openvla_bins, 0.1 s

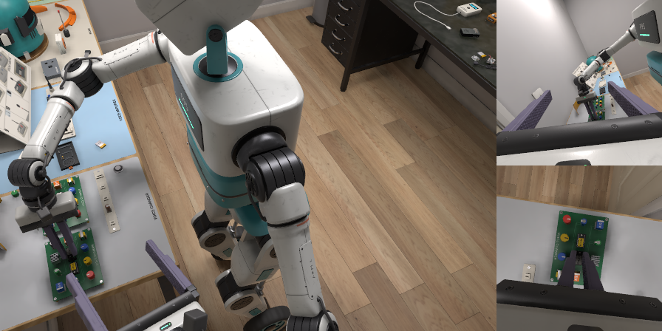R -469 223 1076, 10 80 59, -92 30 -26, 15. L -222 165 685, -65 -56 52, 73 -26 63, 128. Base. Camera 1814, 2 -62 -78

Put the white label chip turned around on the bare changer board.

128 128 128 128 128 128 0 128 128 128 128 128 128 255 128 128 128
